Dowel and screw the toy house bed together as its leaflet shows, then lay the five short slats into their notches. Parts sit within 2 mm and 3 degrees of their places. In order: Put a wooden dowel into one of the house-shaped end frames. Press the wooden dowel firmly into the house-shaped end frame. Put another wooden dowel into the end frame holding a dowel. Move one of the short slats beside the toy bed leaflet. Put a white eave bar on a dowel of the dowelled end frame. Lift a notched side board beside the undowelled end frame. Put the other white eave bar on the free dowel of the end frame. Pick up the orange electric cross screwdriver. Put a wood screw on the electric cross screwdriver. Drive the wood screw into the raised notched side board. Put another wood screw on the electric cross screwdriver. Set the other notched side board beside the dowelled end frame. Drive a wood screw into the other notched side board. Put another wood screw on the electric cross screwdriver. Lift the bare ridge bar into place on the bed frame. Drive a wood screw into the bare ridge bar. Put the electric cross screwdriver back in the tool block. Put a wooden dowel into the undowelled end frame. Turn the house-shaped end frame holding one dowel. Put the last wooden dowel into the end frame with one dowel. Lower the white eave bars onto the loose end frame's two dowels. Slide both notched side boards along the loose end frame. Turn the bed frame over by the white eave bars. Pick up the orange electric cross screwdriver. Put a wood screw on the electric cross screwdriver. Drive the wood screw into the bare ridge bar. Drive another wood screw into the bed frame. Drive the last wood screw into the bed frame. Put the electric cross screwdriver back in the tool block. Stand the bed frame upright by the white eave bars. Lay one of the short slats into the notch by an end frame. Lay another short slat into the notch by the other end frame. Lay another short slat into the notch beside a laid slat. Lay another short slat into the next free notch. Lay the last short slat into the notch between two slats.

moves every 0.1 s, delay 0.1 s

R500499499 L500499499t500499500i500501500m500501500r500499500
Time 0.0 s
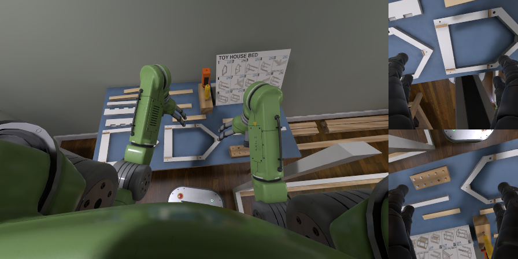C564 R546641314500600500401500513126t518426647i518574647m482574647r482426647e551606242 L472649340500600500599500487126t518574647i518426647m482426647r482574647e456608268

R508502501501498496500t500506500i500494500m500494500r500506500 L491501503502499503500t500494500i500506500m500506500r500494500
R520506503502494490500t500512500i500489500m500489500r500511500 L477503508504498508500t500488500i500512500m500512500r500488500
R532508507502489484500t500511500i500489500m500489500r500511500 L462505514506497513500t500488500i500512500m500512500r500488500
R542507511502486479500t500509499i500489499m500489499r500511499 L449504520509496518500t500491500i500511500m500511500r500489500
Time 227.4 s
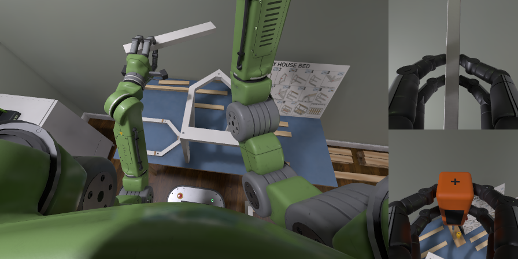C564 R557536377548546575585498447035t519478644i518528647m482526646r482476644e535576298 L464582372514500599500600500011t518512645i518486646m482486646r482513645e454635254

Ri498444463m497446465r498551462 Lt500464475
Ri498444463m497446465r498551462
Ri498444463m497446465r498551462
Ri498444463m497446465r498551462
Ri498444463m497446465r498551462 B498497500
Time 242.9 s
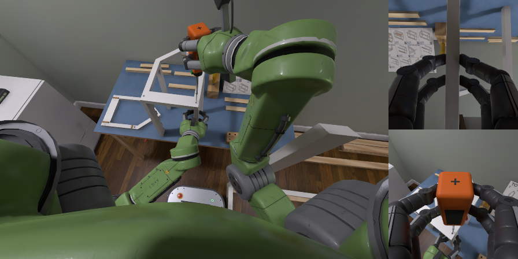C564 R504557337461546580589498545035t519478644i518528647m482526646r482476644e538602269 L504637336514552584401500517011t519512645i518486646m482487646r482513645e436632242

Ri497444463m497446465r497551462 L500500498
Ri497444463m497446465r497551462 L500501498
Ri497444463m497446465r497551462 L500501498
Ri497444463m497446465r497551462
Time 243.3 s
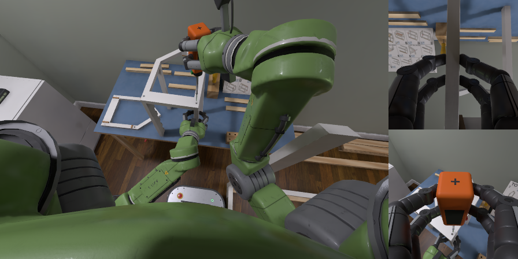C564 R504557338461546580589498545035t519478644i518528647m482526646r482476644e538602269 L504637336515552584401500517011t519512645i518486646m482487646r482513645e435632242

Ri497444463m497446465r497551462
Ri497444463m497446465r497551462
Ri497444463m497446465r497551462
Ri497444463m497446465r497551462
Ri497444463m497446465r497551462 L500498499
Ri497444463m497446465r497551462 L500496499
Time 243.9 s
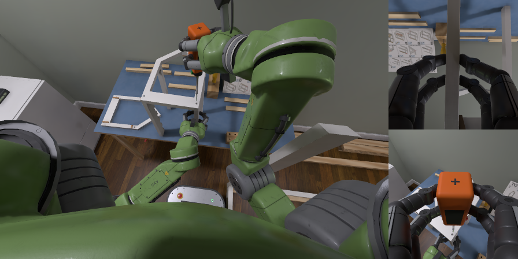C564 R504557338461546580589498545035t519478644i518528647m482526646r482476644e538602269 L504638336515551585401500517011t519512645i518486646m482487646r482513645e435632242

Ri497444463m497446465r497551462 L500496498500500500500
Ri497444463m497446465r497551462 L500497497500501500500
Ri497444463m497446465r497551462 L500498496
Ri497444463m497446465r497551462 L499498496500501500500
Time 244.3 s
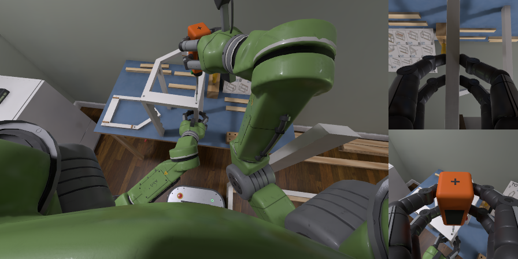C564 R504557337461546580589498545035t519478644i518528647m482526646r482476644e538602269 L504637335515552584402500518011t519512645i518486646m482487646r482513645e435632242

Ri497444463m497446465r497551462
Ri497444463m497446465r497551462 L500499497
Ri497444463m497446465r497551462 L501500498
Ri497444463m497446465r497551462 L501501498
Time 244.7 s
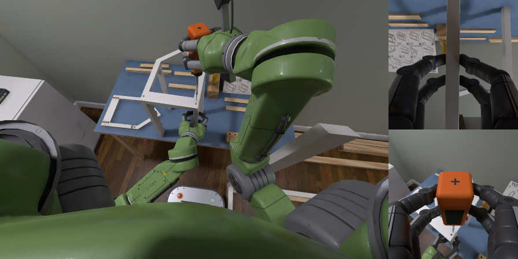C564 R504557338461546580589498545035t519478644i518528647m482526646r482476644e538602269 L503637335516552584402500518011t519512645i518486646m482487646r482513645e434632242

Ri497444463m497446465r497551462 Lt500465476i499552453m499551453r499451459
Ri497444463m497446465r497551462 L500500498
Ri497444463m497446465r497551462
Ri497444463m497446465r497551462
Ri497444463m497446465r497551462
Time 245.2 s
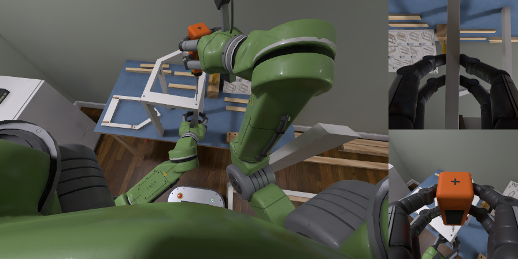C564 R504557338461546580589498545035t519478644i518528647m482526646r482476644e538602269 L504638335516552584402500518011t519512645i518486646m482487646r482513645e434632242

Ri497444463m497446465r497551462 L500497499
Ri497444463m497446465r497551462 L500496499
Ri497444463m497446465r497551462 L499496498501501500500
Ri497444463m497446466r497551463 L498497496501502500500
Ri497444463m497446466r497551463
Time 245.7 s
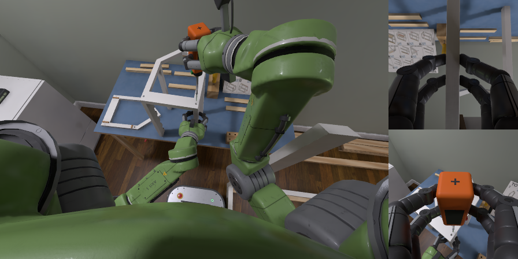C564 R504557337461546580589498545035t519478644i518528647m482526646r482476644e538602269 L503637334516552584402500519010t519512645i518486646m482487646r482513645e433631241

Ri497444463m497446465r497551462 L500499497
Ri497444463m497446465r497551462 L501500498
Ri497444463m497446465r497551462 L501502499
Ri497444463m497446465r497551462
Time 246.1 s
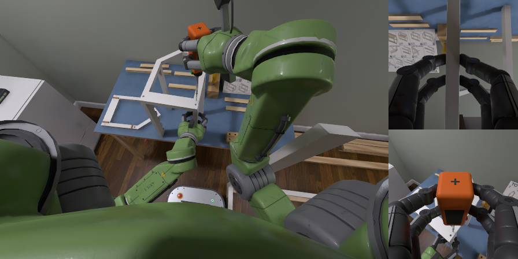C564 R504557338461546580589498545034t519478644i518528647m482526646r482476644e538602269 L503637334517552584402500520010t519512645i518486646m482487646r482513645e433631241

Ri497444463m497446465r497551462
Ri497444463m497446465r497551462
Ri497444463m497446465r497551462
Ri497444463m497446465r497551462
Ri497444463m497446465r497551462 L500498499
Ri497444463m497446465r497551462 L500496498
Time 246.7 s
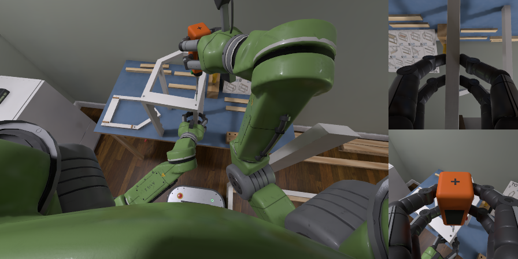C564 R504557338461546580589498545034t519478644i518528647m482526646r482476644e538602269 L503638334517552584402500520011t519512645i518486646m482487646r482513645e433631241

Ri497444463m497446465r497551462 L499496498500501499500
Ri497444463m497446465r497551462 L499497497
Ri497444463m497446465r497551462 L499498495
Ri497444463m497446465r497551462 L499498495500501500500
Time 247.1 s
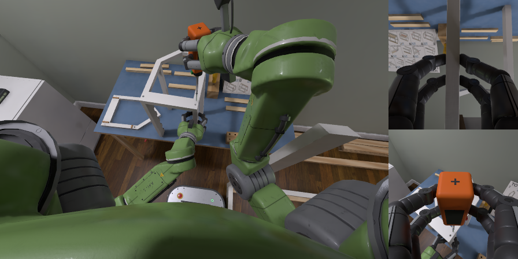C564 R504557337461546580589498545034t519478644i518528647m482526646r482476644e538602269 L503637334518552584402500521010t519512645i518486646m482487646r482513645e432631240

Ri497444463m497446465r497551462
Ri497444463m497446465r497551462
Ri497444463m497446465r497551462 L501500498
Ri497444463m497446465r497551462 L501501498
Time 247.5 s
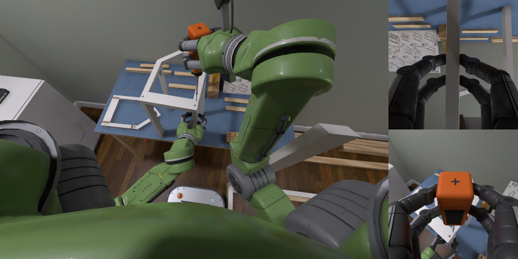C564 R504557338461546580589498545034t519478644i518528647m482526646r482476644e538602269 L503637333519552583402501522010t519512645i518486646m482487646r482513645e432630239

Ri497444463m497446465r497551462 L500501498
Ri497444463m497446465r497551462
Ri497444463m497446465r497551462
Ri497444463m497446465r497551462 L500499499
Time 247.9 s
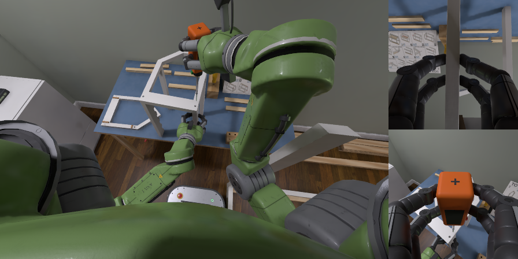C564 R504557338461546580589498545034t519478644i518528647m482526646r482476644e538602269 L503638333519552583402500522010t519512645i518486646m482487646r482513645e431630239

Ri497444463m497446465r497551462
Ri497444463m497446465r497551462
Ri497444463m497446465r497551462 L500499498501502499500
Ri497444463m497446465r497551462
Ri497444463m497446465r497551462
Ri497444463m497446465r497551462
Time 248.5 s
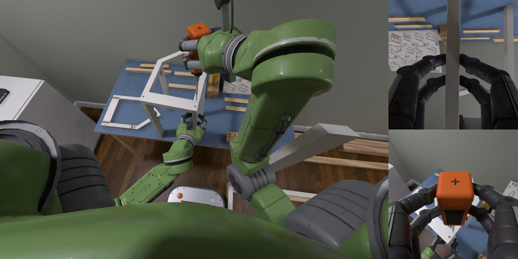C564 R504557338461546580589498545034t519478644i518528647m482526646r482476644e538602269 L503638333521551583403501524010t519512645i518486646m482487646r482513645e430630238

Ri497444463m497446465r497551462
Ri497444463m497446465r497551462
Ri497444463m497446465r497551462 L500499498500500501500
Ri497444463m497446465r497551462 L499499498
Ri497444463m497446465r497551462 L499499498500500501500
Ri497444463m497446465r497551462
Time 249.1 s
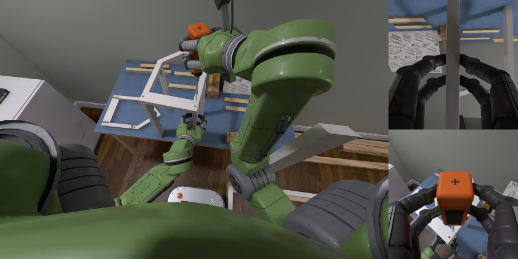C564 R504557338461546580589498545034t519478644i518528647m482526646r482476644e538602269 L502638333520552583403500524010t519512645i518486646m482487646r482513645e430630238

Ri497444463m497446465r497551462 L500499499
Ri497444463m497446465r497551462 L500500499t500465477
Ri497444463m497446465r497551462
Ri497444463m497446465r497551462 L500501499
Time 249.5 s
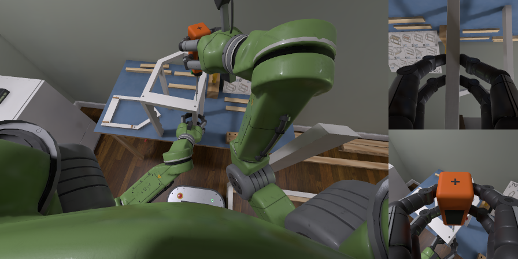C564 R504557338461546580589498545034t519478644i518528647m482526646r482476644e538602269 L502638333520552583403499524010t519512645i518486646m482487646r482513645e430630238

Ri497444463m497446465r497551462
Ri497444463m497446465r497551462
Ri497444463m497446465r497551462
Ri497444463m497446465r497551462
R500499498i497444463m497446465r497551462
R497498488500500499500i497444463m497446465r497551462
R495497478501500499500i497444463m497446465r497551462
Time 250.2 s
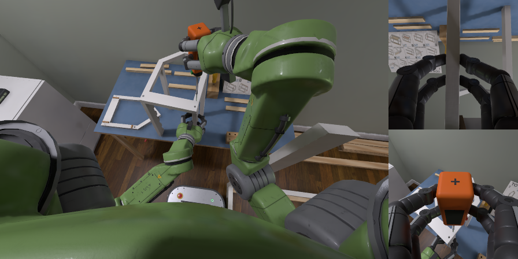C564 R504557337461546580589498545034t519478644i518528647m482526646r482476644e538602269 L502638333520552583403499524010t519512645i518486645m482487646r482513645e430630239

R496498482i497444463m497446465r497551462
R499502492i497444463m497446465r497551462
R500505498i497444463m497446465r497551462
R501507500i497444463m497446465r497551462
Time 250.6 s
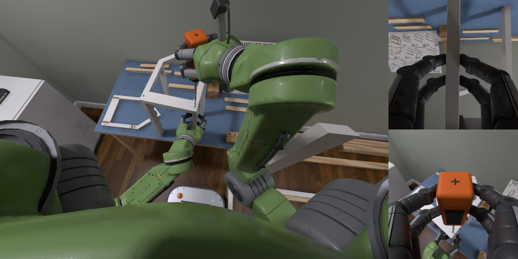C564 R503557332461546580589497545035t519478644i518528647m482526646r482476644e537604265 L502638333520552583403499524010t519512645i518486645m482487646r482513645e431630239

R501507500i497444463m497446465r497551462
R500507499i497444463m497446465r497551462
R500505499i497444463m497446465r497551462
R500502500i497444463m497446465r497551462
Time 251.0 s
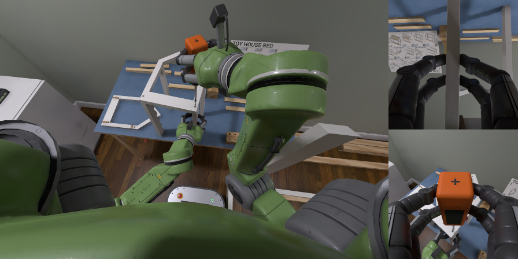C564 R503560332461546580589497545034t519478644i518528647m482526646r482476644e538606264 L502638333520552583403499524010t519512645i518486645m482487646r482513645e430630238

R501500501i497444463m497446465r497551462
Ri497444463m497446466r497551463
Rt500536481i497444463m497446466r497551463
Ri497444463m497446465r497551462
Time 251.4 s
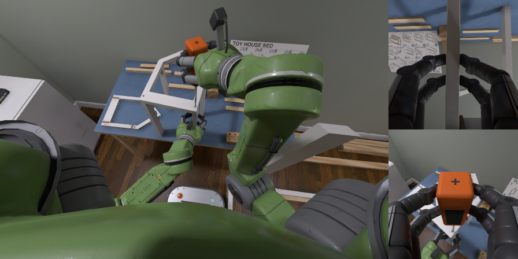C564 R503561332461546580589497545034t519478644i518528647m482526646r482476644e538607264 L502638333520552583403499524010t519512645i518486645m482487646r482513645e430630239

Ri497444463m497446465r497551462
Ri497444463m497446465r497551462
Ri497444463m497446465r497551462
R500499500i497444463m497446465r497551462 L500500499
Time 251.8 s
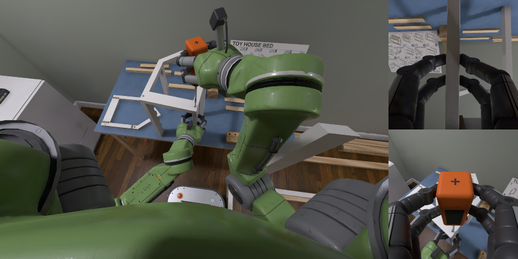C564 R503561332461546580589497545035t519478644i518528647m482526646r482476644e538607264 L502638333520552583403499524010t519512645i518486645m482487646r482513645e430630239

Ri497444463m497446465r497551462 L500500498
Ri497444463m497446465r497551462
R501499499i497444463m497446466r497551463 L500500498499500500500
Ri497444463m497446466r497551463
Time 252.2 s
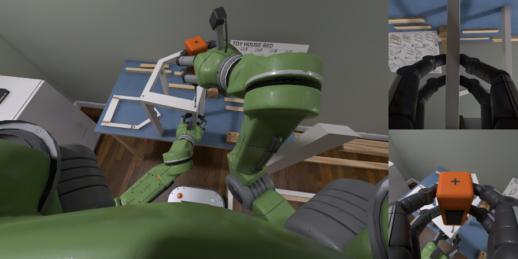C564 R503561332461546580589497545035t519478644i518528647m482526646r482476644e538607264 L502638332520552583403499524010t519512645i518486645m482487646r482513645e430630238

Ri497444463m497446466r497551463 L500500498
Ri497444463m497446466r497551463
Ri497444463m497446466r497551463 L500501498
Ri497444463m497446466r497551463
